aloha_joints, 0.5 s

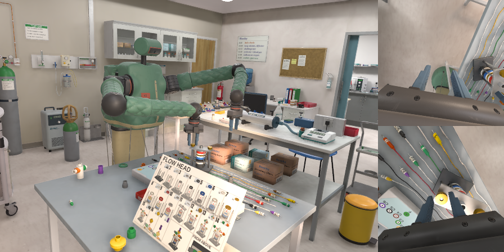R joints 87 32 -97 120 -97 84 112, 607 -4 152, 0 0 -100, 40 92 0, 36. L joints 117 54 -124 117 98 -72 60, 688 281 227, 0 0 -100, 5 -100 0, 48. Torso joints 751. Base. Camera 1728 -1133 642, -70 68 -23, 69 72 5
[2.033, 0.940, -2.163, 2.041, 1.718, -1.265, 1.049, 0.43, 1.527, 0.564, -1.697, 2.102, -1.688, 1.461, 1.960, 0.33, 0.751, 0.000, 0.000, 0.000]

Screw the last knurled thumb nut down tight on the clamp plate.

[2.033, 0.940, -2.163, 2.041, 1.718, -1.265, 1.050, 0.43, 1.562, 0.561, -1.736, 2.106, -1.682, 1.428, 0.934, 0.33, 0.751, 0.000, 0.000, 0.000]
